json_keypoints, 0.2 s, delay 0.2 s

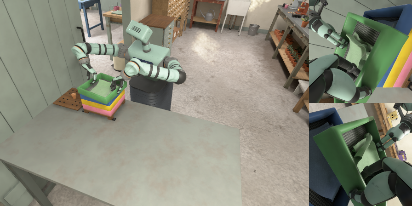R 635 -100 221, 36 1 -93, -5 100 -1, 6, tips 14 29 104, 20 48 105, 4 49 105. L 626 97 220, 36 2 -93, -5 100 0, 6, tips 13 -31 104, 18 -49 105, 4 -50 105. Base. Camera 1298 699 858, -69 -35 -63, -49 87 4
{"right": {"points": [591.6, -100.8, 332.7, 635.6, -112.9, 221.0, 634.4, -86.7, 220.7], "thumb": [14.0, 29.5, 104.3], "index": [19.5, 48.0, 105.0], "middle": [4.0, 48.6, 104.9]}, "left": {"points": [582.9, 95.5, 332.2, 625.5, 110.5, 220.2, 626.9, 84.4, 220.3], "thumb": [12.9, -30.5, 104.4], "index": [18.3, -48.9, 104.9], "middle": [4.0, -49.6, 105.5]}, "base": [0.0, 0.0, 0.000]}

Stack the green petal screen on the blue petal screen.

{"right": {"points": [571.5, -141.8, 330.6, 615.4, -146.1, 218.5, 612.5, -126.3, 218.4], "thumb": [17.0, 55.5, 91.3], "index": [16.4, 30.5, 96.4], "middle": [4.1, 40.7, 101.1]}, "left": {"points": [542.2, 53.8, 330.8, 583.5, 69.0, 218.7, 586.4, 49.2, 218.9], "thumb": [16.5, -57.2, 91.4], "index": [16.7, -32.6, 97.3], "middle": [4.1, -40.0, 101.1]}, "base": [-0.1, 0.2, 0.000]}
